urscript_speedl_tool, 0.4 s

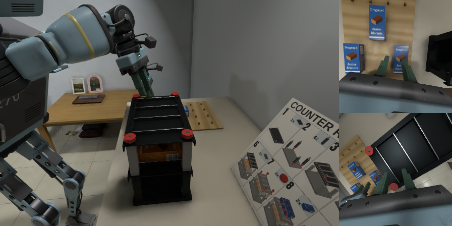R -85 216 554, 29 96 -4, -27 4 -96, 35. L -87 356 765, 30 95 -1, -8 2 -100, 35. Base. Camera 1307, -1 48 88, 100 2 0

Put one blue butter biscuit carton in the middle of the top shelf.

speedl(in_tool([-0.022, -0.111, 0.003, 0.11, 0.11, -0.62]), a=5) # right
rq_move(174) # right
speedl(in_tool([-0.016, -0.064, 0.074, 0.03, 0.10, -0.20]), a=5) # left
rq_move(173) # left
set_base([0.000, 0.000, 0.000])
